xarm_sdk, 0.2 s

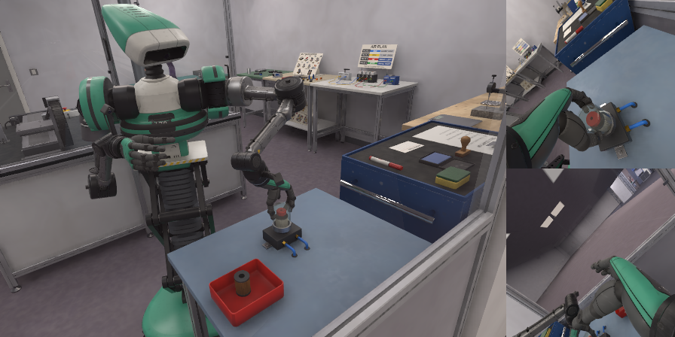R 420 36 353, 16 99 -4, 98 -15 8, 96, tips 15 -12 123, 21 106 124, 4 106 125, -13 107 122, -28 104 102. L 426 331 100, 0 -1 -100, 49 -87 1, 48, tips 15 -16 124, 24 -80 125, 6 -78 125, -10 -43 56, -22 -42 51. Base. Camera 1204 127 611, -90 15 -41, 20 98 -7
right.set_servo_cartesian([420.0, 36.4, 353.4, 114.9, -84.6, 146.2])
right.set_gripper_position(850)
right.move_thumb(14.9, -12.1, 123.1)
right.move_index(21.1, 105.7, 124.2)
right.move_middle(4.0, 106.3, 125.3)
right.move_ring(-12.5, 106.7, 121.6)
right.move_little(-28.1, 104.4, 102.2)
left.set_servo_cartesian([425.9, 330.8, 100.2, 179.5, 0.1, 29.1])
left.set_gripper_position(423)
left.move_thumb(15.5, -16.1, 124.3)
left.move_index(23.6, -79.6, 125.3)
left.move_middle(6.2, -78.1, 124.8)
left.move_ring(-9.8, -43.0, 55.6)
left.move_little(-21.8, -41.7, 51.0)
base.move(0.0, 0.0, 0.0)

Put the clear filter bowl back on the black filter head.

right.set_servo_cartesian([419.9, 36.3, 353.2, 114.8, -84.6, 146.3])
right.move_thumb(14.9, -12.0, 123.1)
left.set_servo_cartesian([425.1, 330.5, 96.1, 179.5, 0.2, 29.0])
left.set_gripper_position(290)
left.move_thumb(17.2, -45.2, 117.1)
left.move_index(22.5, -63.7, 122.3)
left.move_middle(5.9, -63.9, 121.1)
left.move_ring(-10.0, -42.5, 55.8)
left.move_little(-21.2, -41.3, 51.3)
base.move(-0.1, 0.0, 0.0)
